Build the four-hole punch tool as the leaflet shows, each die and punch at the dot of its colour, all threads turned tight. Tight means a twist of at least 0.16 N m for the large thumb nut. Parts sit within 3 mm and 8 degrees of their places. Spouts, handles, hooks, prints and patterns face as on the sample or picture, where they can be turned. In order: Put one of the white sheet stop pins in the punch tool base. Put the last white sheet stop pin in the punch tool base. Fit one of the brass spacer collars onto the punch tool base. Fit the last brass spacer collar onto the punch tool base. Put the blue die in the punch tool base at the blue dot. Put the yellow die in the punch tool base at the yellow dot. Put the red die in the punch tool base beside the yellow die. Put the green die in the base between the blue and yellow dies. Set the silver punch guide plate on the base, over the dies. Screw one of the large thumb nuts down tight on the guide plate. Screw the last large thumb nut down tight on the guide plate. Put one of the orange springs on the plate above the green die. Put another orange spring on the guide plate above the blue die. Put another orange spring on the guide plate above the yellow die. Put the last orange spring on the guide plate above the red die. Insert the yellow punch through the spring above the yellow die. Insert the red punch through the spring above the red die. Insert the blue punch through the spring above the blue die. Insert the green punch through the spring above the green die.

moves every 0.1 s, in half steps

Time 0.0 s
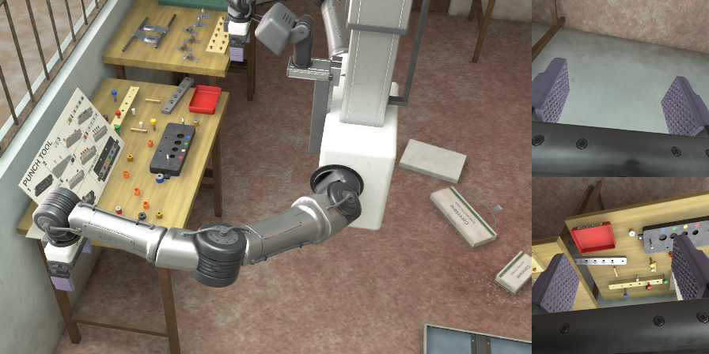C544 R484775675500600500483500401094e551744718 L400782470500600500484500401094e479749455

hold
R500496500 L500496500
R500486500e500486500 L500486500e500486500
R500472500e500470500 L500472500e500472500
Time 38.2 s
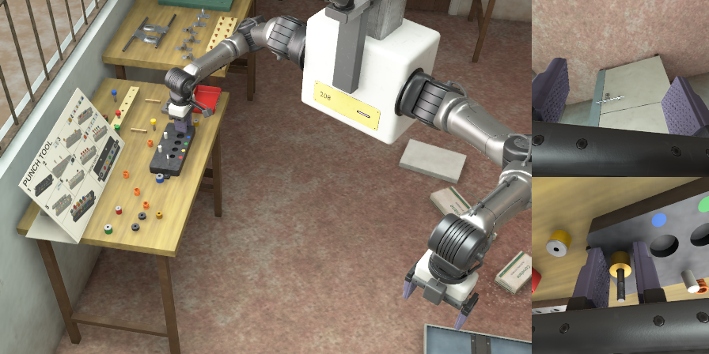C544 R437846667499600500467500406027e495791724 L580747424500600500578500438094e632714486

R500464500e500496504
R500450500
R500442496501500498507
R498442481
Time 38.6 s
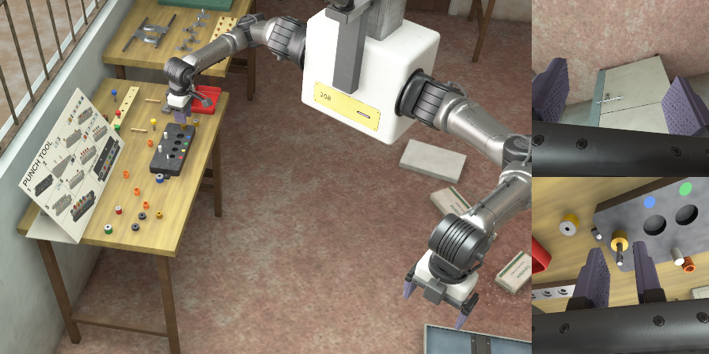C544 R437834666500600500467500406027e494789725 L580747424500600500578500438094e632714486

R494450460
R493462430
R491472410
R490484398
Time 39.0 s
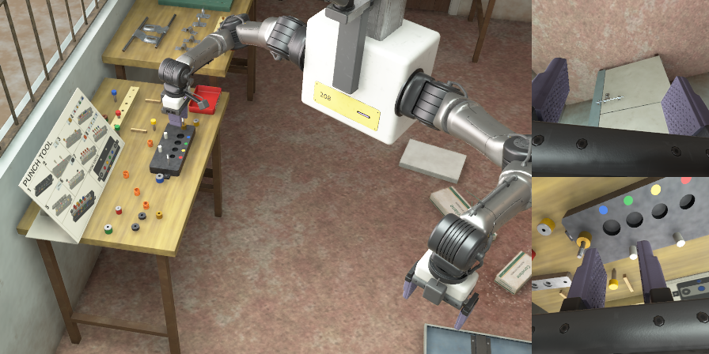C544 R435827650500600500467500406034e481787720 L580747424500600500578500438094e632714486

R489492396e405496443
R489500396498500499500
R491504396
R491506405e416476435
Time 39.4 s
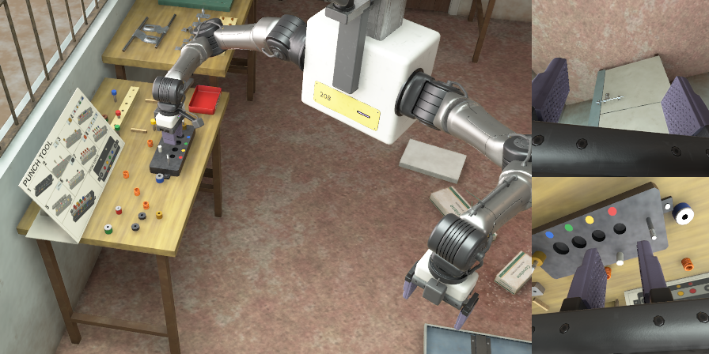C544 R433827630500600501467501406034e460785707 L580747424500600500578500438094e632714486

R489508414e434494432
R489512414e458532423
R493514406e470552413
R492518399e476558403
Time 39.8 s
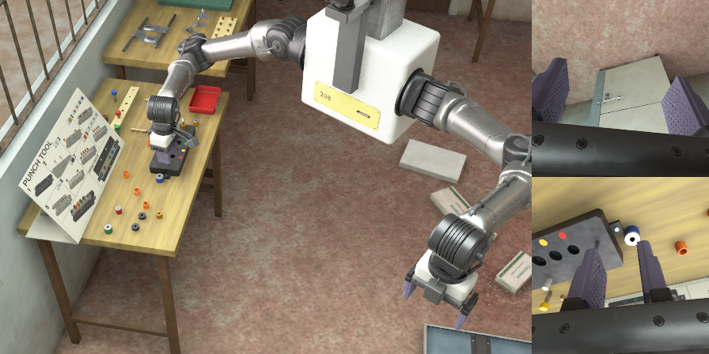C544 R431829609500600500467500406034e449789691 L580747424500600500578500438094e632714486

R491520396e478550400
R491522396e478536400
R490526398
R489530405
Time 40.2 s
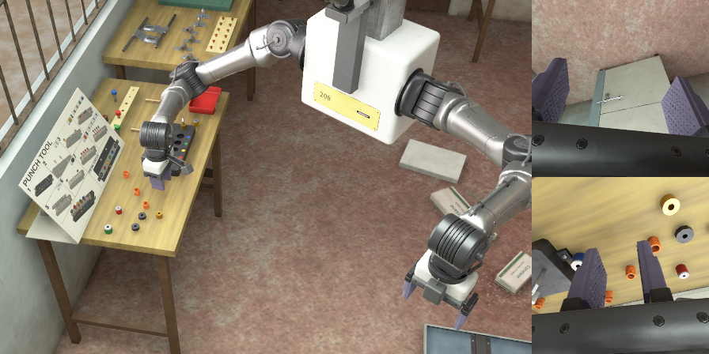C544 R428835586500600500467500406034e445798668 L580747424500600500578500438094e632714486

R492536413
R494540431
R497538459
R499528484
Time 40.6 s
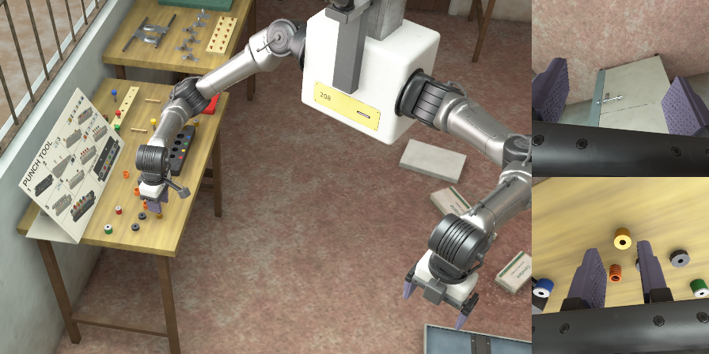C544 R427842574500600500467500406034e446804653 L580747424500600500578500438094e632714486

R499514497499502502500
hold
R500500500
hold
R500508500
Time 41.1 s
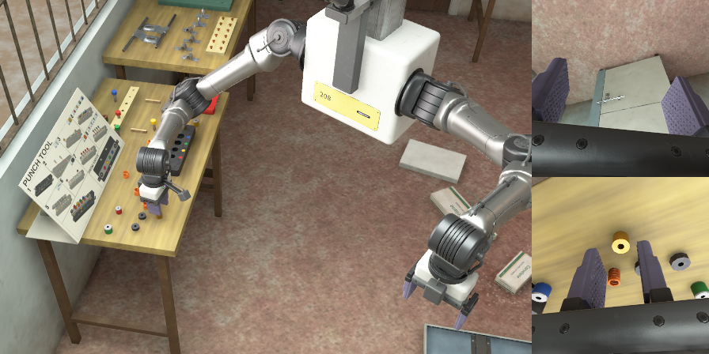C544 R427843573500600500466500406034e446804653 L580747424500600500578500438094e632714486

R498524499
R498536499
R500540500e514516498
R500534500500498500500
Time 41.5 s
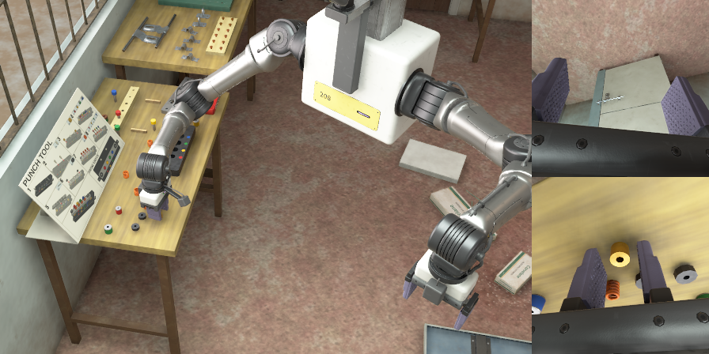C544 R427850573500600500466500406034e448806652 L580747424500600500578500438094e632714486

hold
hold
R500498500500500500466
R500500500
